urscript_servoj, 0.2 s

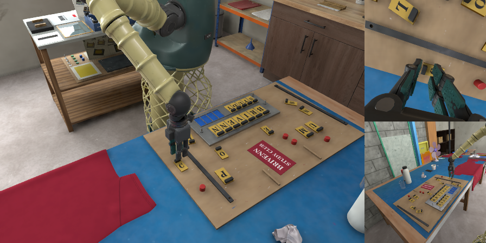R joints 164 56 -19 109 -63 -48 -68, 550 -645 67, 0 1 -100, 97 -26 0, 25. Torso joints 603. Base. Camera 1056 -1213 845, -50 58 -64, 76 65 0
servoj([2.8547, 0.9818, -0.3358, 1.8962, -1.0922, -0.8335, -1.1898])
rq_move(197)
set_torso([0.603])
set_base([0.000, 0.000, 0.0000])

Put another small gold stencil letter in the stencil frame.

servoj([2.8519, 0.9783, -0.3374, 1.8978, -1.0938, -0.8284, -1.1875])
set_base([0.000, 0.000, 0.0002])
